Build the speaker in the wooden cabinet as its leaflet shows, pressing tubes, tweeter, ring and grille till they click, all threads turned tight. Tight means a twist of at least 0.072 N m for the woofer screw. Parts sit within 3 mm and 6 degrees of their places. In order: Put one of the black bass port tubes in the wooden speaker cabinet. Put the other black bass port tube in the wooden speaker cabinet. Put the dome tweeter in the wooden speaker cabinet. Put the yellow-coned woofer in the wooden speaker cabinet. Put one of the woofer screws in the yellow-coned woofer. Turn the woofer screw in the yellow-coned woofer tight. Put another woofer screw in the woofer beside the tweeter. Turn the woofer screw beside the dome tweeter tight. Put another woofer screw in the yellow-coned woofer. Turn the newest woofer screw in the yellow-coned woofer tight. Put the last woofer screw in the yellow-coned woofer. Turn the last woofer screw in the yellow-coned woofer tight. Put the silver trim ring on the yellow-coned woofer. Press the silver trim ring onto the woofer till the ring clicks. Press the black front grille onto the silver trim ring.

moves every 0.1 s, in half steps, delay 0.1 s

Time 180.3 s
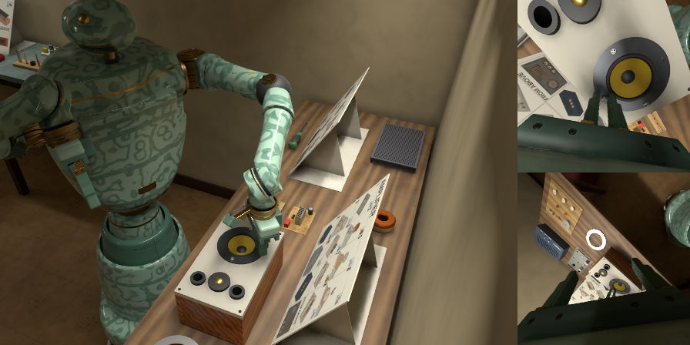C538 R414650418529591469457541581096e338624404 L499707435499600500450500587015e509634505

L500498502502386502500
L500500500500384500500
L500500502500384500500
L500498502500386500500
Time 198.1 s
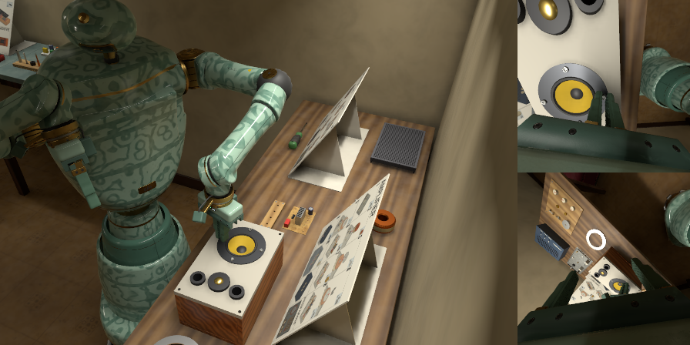C538 R414650419529591469457541581096e338624404 L474706446500600501444499583008e509629506

L498500498498614500500
L498500498498614500500
L498500498498614500500
L498500498498614500500
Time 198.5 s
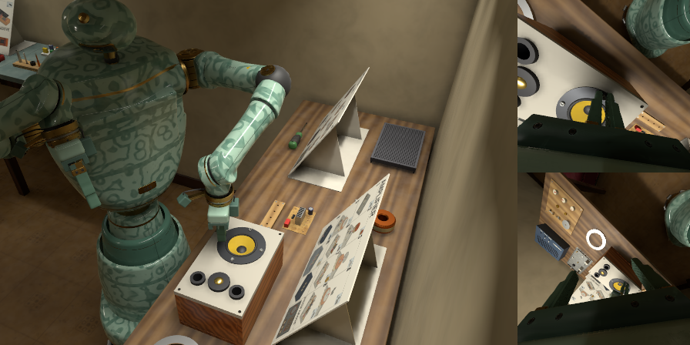C538 R414650419529591469457541581096e338624404 L474706446500600501527499596008e509627506

L498500498500614498500
L498500498500614498500
L498500498498606500500
L496500498498566500500
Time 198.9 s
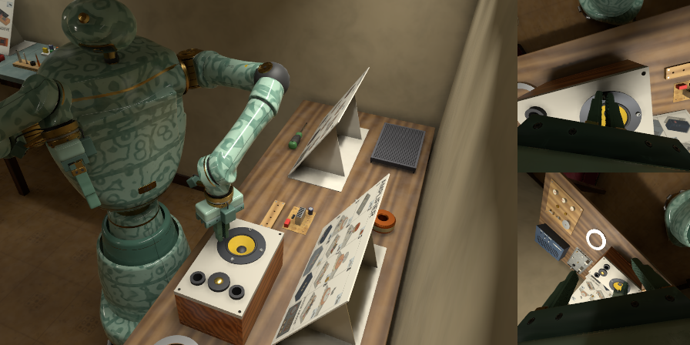C538 R414650419529591469457541581096e338624404 L474707446500600501591499542008e508625506

L496500498500514500510
L496500498500454502507
L498500498498406502500
L500498500500386500500
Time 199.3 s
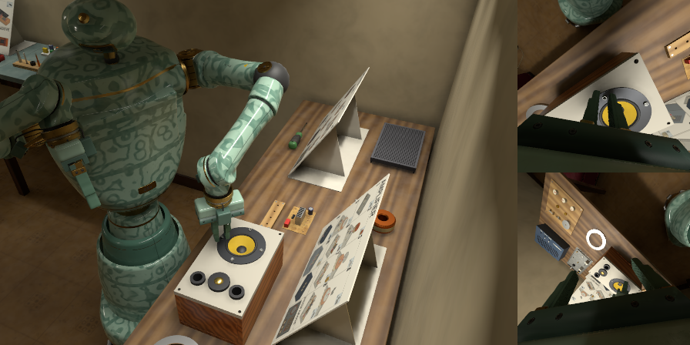C538 R414650418529591469457541581096e338624404 L474707446500600501588500548015e508626506

L500498500500384500500
L500498500500384500500
L500500500500382500500
L500500500500382500500
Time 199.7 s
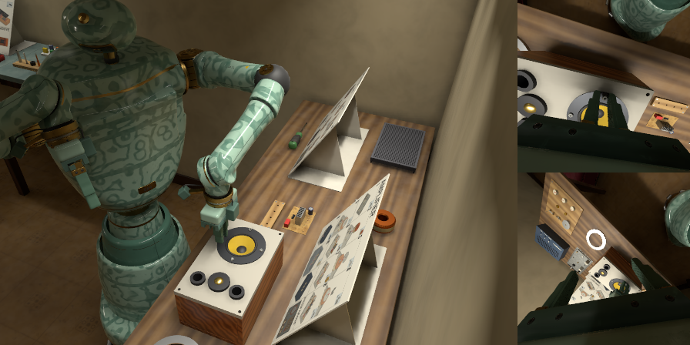C538 R414650418529591469457541581096e338624404 L474706446500600501518499598015e508628506

L500500502498384500500
L500500502498384500500
L500498502500382502500
L502498500500382502500
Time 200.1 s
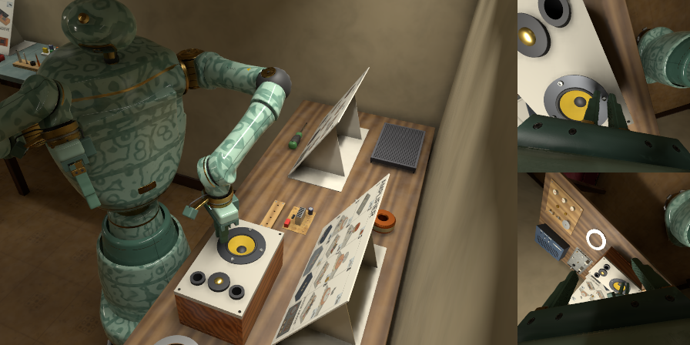C538 R414650418529591469457541581096e338624404 L474707446500600500435500576015e510630506

L502500502500384500500
L500500502500384500500
L498500502500384500500
L500500500500384500500
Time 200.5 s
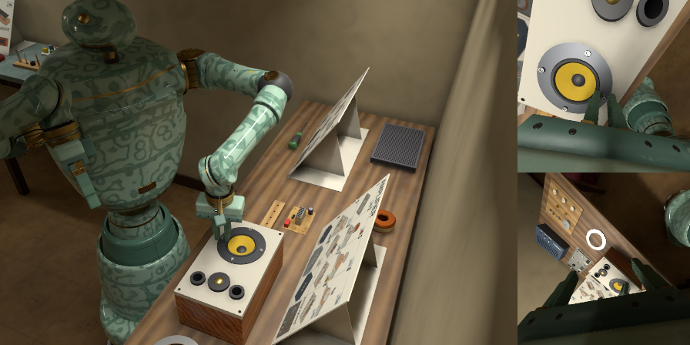C538 R414650418529591469457541581096e338624404 L474707446500600500400500496015e511633507

L500500502500382500500
L500500502500382500500
L500500502500384500500
L500500502500384500500
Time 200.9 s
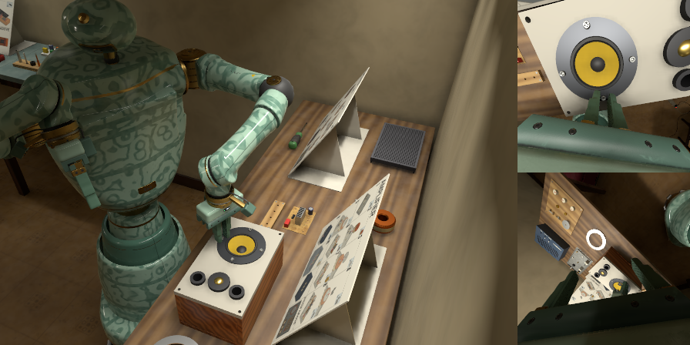C538 R414650418529591469457541581096e338624404 L474706446500600500440500420015e512637508

L500500502500384500500
L500500502500384500500
L498500500500384500500
L498500500500382500500
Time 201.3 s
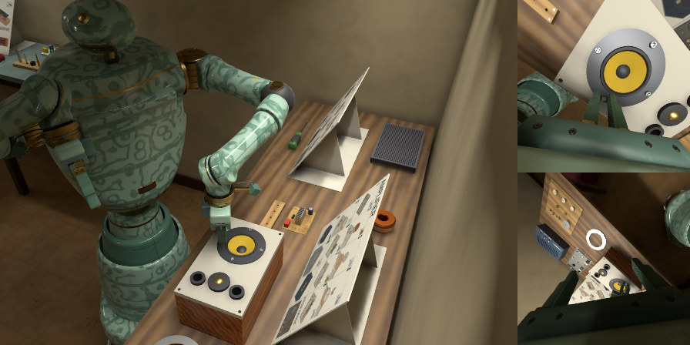C538 R414650418529591469457541581096e338624404 L474707446500600500525500403015e512642508

L500500502500382500500
L500500502500384500500
L500500502500392500500
L500504500500434500500
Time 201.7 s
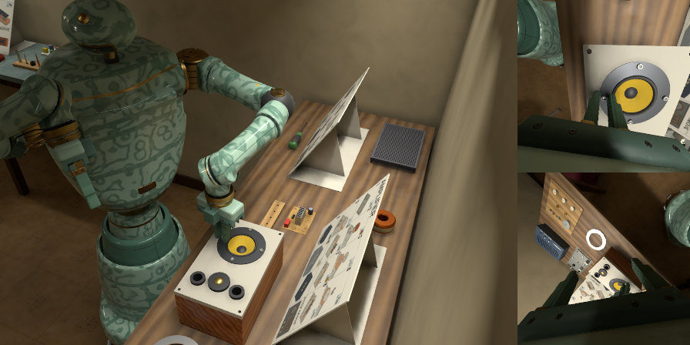C538 R414650418529591469457541581096e338624404 L474706446500600500591500458015e512647509

L500508500500478500500
hold
hold
L500502500
L500498500500502500485
